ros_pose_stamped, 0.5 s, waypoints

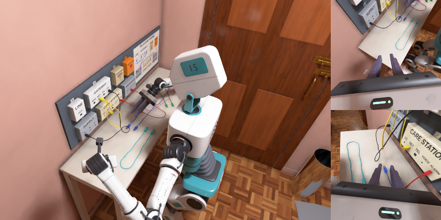R 457 -62 104, 34 71 -62, 90 -44 0, 31. L 328 419 232, 38 -45 -81, -76 -64 0, 31. Base. Camera -147 877 1117, 29 -70 -66, -90 -43 6
right_pose: {position: {x: 0.4573, y: -0.0619, z: 0.1038}, orientation: {x: -0.762, y: -0.476, z: -0.371, w: 0.233}}
right_gripper: {position: 0.0308}
left_pose: {position: {x: 0.3280, y: 0.4185, z: 0.2324}, orientation: {x: 0.863, y: -0.401, z: 0.279, w: 0.131}}
left_gripper: {position: 0.0308}
base: {forward: 0.0000, left: 0.0000, turn_left: 0.000}

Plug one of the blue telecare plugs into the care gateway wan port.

right_pose: {position: {x: 0.4773, y: -0.0314, z: 0.0630}, orientation: {x: -0.763, y: -0.474, z: -0.371, w: 0.236}}
right_gripper: {position: 0.0398}
left_pose: {position: {x: 0.3280, y: 0.4186, z: 0.2323}, orientation: {x: 0.863, y: -0.401, z: 0.279, w: 0.131}}
base: {forward: 0.0003, left: 0.0000, turn_left: 0.000}
